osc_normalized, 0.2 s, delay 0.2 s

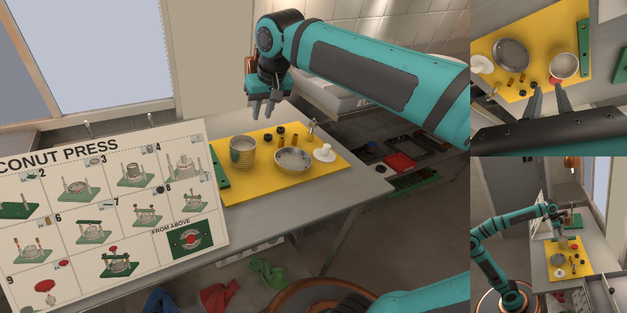R 524 95 191, 24 -3 -97, 11 99 0, 26. Base. Camera 4 398 533, 70 -30 -64, -39 -92 1

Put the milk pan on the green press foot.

[-0.146, -0.147, -0.116, -0.041, -0.205, -0.092, 0.53, 0.000, 0.000, 0.000]
